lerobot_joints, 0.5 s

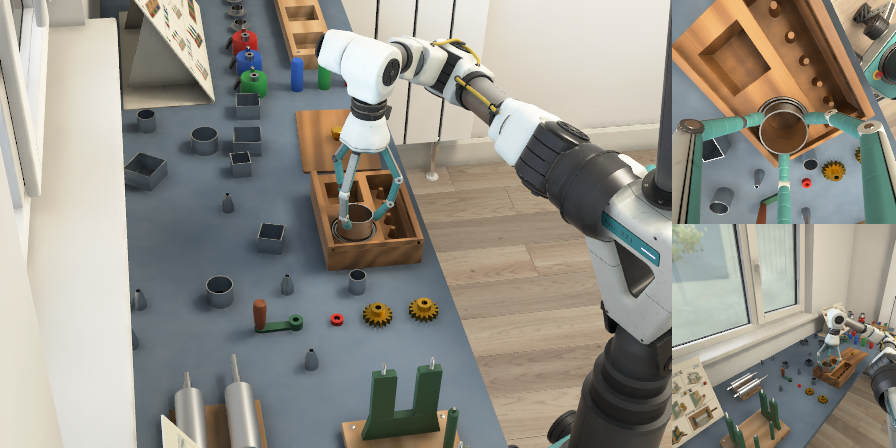R joints -46 71 88 126 -81 111 109, 321 -432 79, 11 6 -99, -1 100 6, 56, tips 0 -34 199, 29 18 199, -30 18 199. Torso joints 186. Base. Camera 1200 736 1287, -44 -62 -64, -83 56 3
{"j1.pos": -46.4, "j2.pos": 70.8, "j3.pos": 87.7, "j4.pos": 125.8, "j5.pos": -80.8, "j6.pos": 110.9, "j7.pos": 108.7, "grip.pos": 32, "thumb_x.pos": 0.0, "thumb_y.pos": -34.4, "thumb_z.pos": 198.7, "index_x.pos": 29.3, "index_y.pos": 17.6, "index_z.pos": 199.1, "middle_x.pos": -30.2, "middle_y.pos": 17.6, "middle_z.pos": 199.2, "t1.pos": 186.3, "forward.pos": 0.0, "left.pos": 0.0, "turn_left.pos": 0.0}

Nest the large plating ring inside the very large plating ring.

{"j1.pos": -48.5, "j2.pos": 74.2, "j3.pos": 84.9, "j4.pos": 125.2, "j5.pos": -82.9, "j6.pos": 111.4, "j7.pos": 110.7, "grip.pos": 24, "thumb_x.pos": 0.0, "thumb_y.pos": -21.9, "thumb_z.pos": 195.8, "index_x.pos": 12.5, "index_y.pos": 7.7, "index_z.pos": 194.5, "middle_x.pos": -13.1, "middle_y.pos": 6.8, "middle_z.pos": 195.1, "t1.pos": 186.3, "forward.pos": 0.1, "left.pos": -0.2, "turn_left.pos": 0.0}
